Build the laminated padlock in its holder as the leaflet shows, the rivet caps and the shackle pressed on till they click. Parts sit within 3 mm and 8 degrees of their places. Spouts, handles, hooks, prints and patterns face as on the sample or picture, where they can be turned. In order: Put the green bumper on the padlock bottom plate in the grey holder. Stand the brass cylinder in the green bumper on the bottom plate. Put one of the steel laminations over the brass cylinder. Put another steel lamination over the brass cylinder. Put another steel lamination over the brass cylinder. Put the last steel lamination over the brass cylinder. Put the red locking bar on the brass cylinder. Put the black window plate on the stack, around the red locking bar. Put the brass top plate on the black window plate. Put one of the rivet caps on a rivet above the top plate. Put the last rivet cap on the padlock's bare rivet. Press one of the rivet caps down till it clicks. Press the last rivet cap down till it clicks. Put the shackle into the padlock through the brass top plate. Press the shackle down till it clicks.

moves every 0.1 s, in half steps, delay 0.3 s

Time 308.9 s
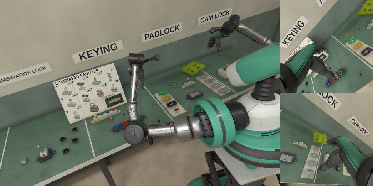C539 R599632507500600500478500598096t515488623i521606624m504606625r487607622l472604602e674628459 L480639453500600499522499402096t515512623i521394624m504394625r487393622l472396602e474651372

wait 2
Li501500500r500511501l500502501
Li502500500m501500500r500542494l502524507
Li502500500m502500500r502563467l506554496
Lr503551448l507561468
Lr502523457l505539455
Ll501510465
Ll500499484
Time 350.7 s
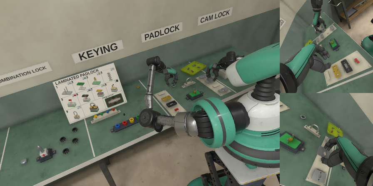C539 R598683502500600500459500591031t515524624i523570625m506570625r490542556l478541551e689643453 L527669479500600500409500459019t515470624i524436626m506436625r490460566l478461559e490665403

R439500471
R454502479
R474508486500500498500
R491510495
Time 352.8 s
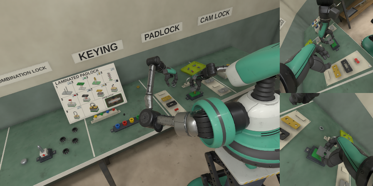C539 R569690488499600500460499592031t515524624i523570625m506570625r490542556l478541551e665646461 L527669479500600500409500459019t515470624i524436626m506436625r490460566l478461559e490665403

hold
R500506500
R500514500e500500500
R500520500
R500518500
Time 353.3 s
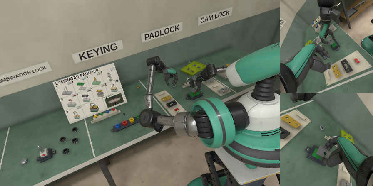C539 R569692488499600500460499592031t515524624i523570625m506570625r490542556l478541551e665647461 L526669479500600500409500459019t515470624i524436626m506436625r490460566l478461559e490665403

R500522498
R500524498
R500520500
R500512500t500512498i500494499m500494499r500501500
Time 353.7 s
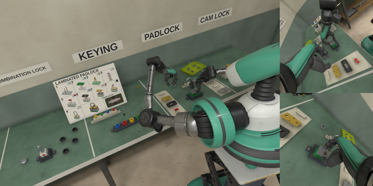C539 R569695488499600500460500592031t515524624i523570625m506570625r490542556l478541551e665648461 L526669479500600500409500459019t515470624i524436626m506436625r490460566l478461559e490665403

R500504500t500504500i500498500m500498500r500501500
Rt500499500i500501500m500501500r500499500
Rm500501500r500499500
Rt500499500i500502500m500502500
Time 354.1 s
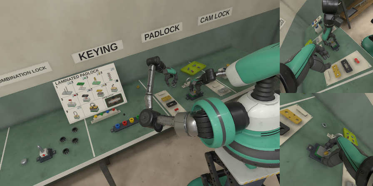C539 R568699488499600500460499592032t515524624i524570625m506570625r490542556l478541551e665650460 L526669479500600500409500459019t515470624i524436626m506436625r490460566l478461559e490665403

Rt500498500i500503500m500502500
Rt500497500i500504500m500504500
Rm500503500
Rt500497500r500500503l500500503
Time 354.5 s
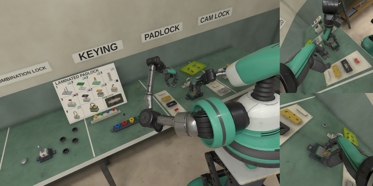C539 R568700488499600500460499592035t515522624i524572625m506572625r490542556l478541551e665650460 L526669479500600500409500459019t515470624i524436626m506436625r490460566l478461559e490665403

Rr500499503l500499503
Rt500498500r500499507l501498506
Rr500500504l500499503
Rr500500503l500500502
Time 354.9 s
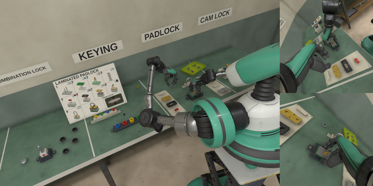C539 R568700488499600500460499592042t515519624i524576625m507576625r490542557l478541551e665650460 L526669479500600500409500459019t515470624i524436626m506436625r490460566l478461559e490665403

Rr500500502l500500502
Rr500500502
Rt500497500i500503500m500503500r500500502
R500490498r500500502l501500501
R500476498l501500501
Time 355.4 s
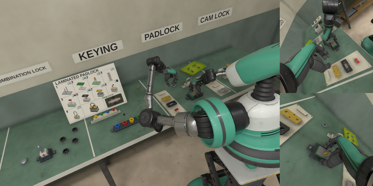C539 R568700488499600500460499592044t515518624i524576625m507576625r490541563l478540556e665650460 L526669479500600500409500459019t515470624i524436626m506436625r490460566l478461559e490665403

R500452500r500499501
R504434501l500500501e504468503
R526430502e524464499
R552436503e549470493
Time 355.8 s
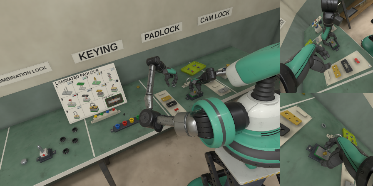C539 R569696488499600500460499592049t515515624i524579625m507579625r490541566l479539559e665649461 L526669479500600500409500459019t515470624i524436626m506436625r490460566l478461559e490665403

R582464506e579486483
R602488508e597494471
R612500508
R612500508
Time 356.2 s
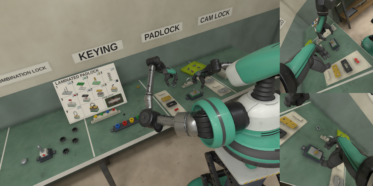C539 R576683489499600501460499592049t515515624i524579625m507579625r490540566l478539559e670643460 L526669479500600500409500459019t515470624i524436626m506436625r490460566l478461559e490665403

R610502507
R606506507
R592518505
R574532504498500498500
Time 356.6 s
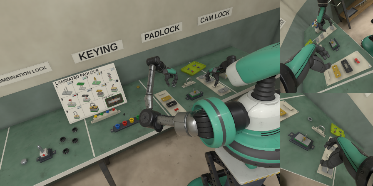C539 R599683490499600501460499592050t515515624i524579625m507579625r490540566l478539559e691643452 L527669479500600500409500459019t515470624i524436626m506436625r490460566l478461559e490665403

R546540504
R522542501
R508536501e505502495
R502522500
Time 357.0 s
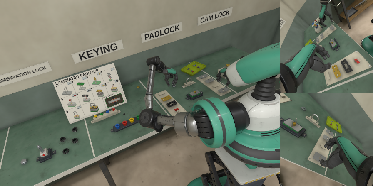C539 R616686491499600501460499591050t515515624i524579625m507579625r490540566l478539559e707643440 L527669479500600500409500459019t515470624i524436626m506436625r490460566l478461559e490665403

R500508500
hold
hold
R500500500
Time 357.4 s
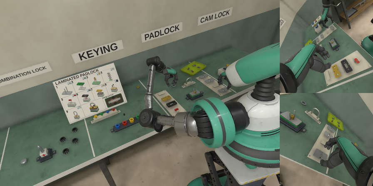C539 R619694492500600500460500591050t515515624i524579625m507579625r490540566l478539559e709644438 L526669479500600500409500459019t515470624i524436626m506436625r490460566l478461559e490665403

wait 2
R500506500t500503500i500499500m500499500
R502514502t501508499i500496500m500496499r500501498l501500499
R502524502500498500500t500503500i500499500m500499500r500501500l501500500
R501530504t500499500r500500501
R502530502i500501500
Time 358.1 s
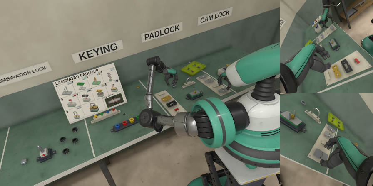C539 R619694492500600500460500591049t515515624i524579625m507579625r490540566l478539559e709644438 L527669479500600500409500459019t515470624i524436626m506436625r490460566l478461559e490665403

R502524500
R500516500
R500510500
R500504500
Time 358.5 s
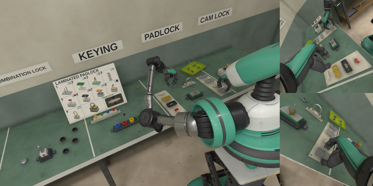C539 R619700492500600500459500591045t515517624i524577625m507577625r490540566l479539559e709646437 L527669479500600500409500459019t515470624i524436626m506436625r490460566l478461559e490665403

hold
Rt500503500i500498500m500497500
Rt500508500i500492500m500492500
Rt500511500i500488500m500489500
